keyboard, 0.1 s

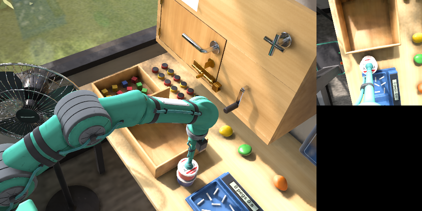R 163 1003 604, 0 100 0, 83 0 56, 0. Camera 1099, 4 74 67, 100 -5 0

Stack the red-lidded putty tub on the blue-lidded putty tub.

-
